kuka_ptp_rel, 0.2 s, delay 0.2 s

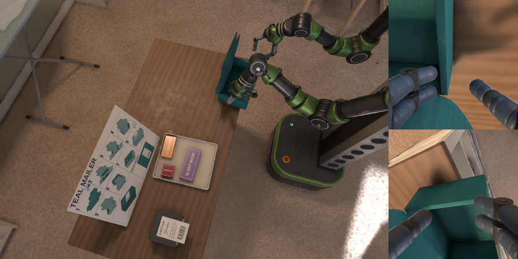R joints -14 -3 125 -16 -71 -143, 530 -120 132, 28 20 -94, -92 34 -20, 45, tips 0 -32 145, 12 30 146, -12 31 147. L joints -14 18 99 -37 -100 -91, 620 141 109, 29 -14 -95, 19 98 -8, 34, tips 0 26 145, 12 -25 147, -12 -25 147. Torso joints 631. Base. Camera 602 766 1197, 11 -36 -93, -96 -27 -1

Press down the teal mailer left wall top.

R: PTP_REL {A1 -0.01, A2 0.09, A3 -0.13, A4 -0.01, A5 0.00, A6 0.01}
R: GRIP(44.4)
L: PTP_REL {A1 0.08, A2 -0.28, A3 -1.12, A4 0.16, A5 1.12, A6 0.81}
